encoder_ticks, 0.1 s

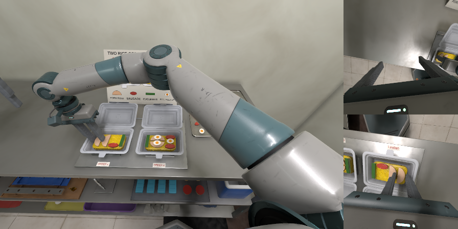R joints 98 -11 -102 70 -77 88 -81, 567 165 869, -4 -13 -99, 33 93 -14, 34. L joints 112 52 -98 81 102 -102 29, 646 428 1053, 0 0 -100, 0 -100 0, 128. Torso joints 617. Base. Head -19 44. Camera 134 -24 1347, 68 -24 -69, -32 -95 0
3158,1921,888,2846,1167,3047,1129,34,3325,2641,938,2970,3206,887,2381,128,617,0,0,2048,1833,2544

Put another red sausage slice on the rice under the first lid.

3164,1923,893,2848,1172,3052,1127,34,3325,2641,938,2970,3206,887,2381,128,617,0,0,2048,1833,2544
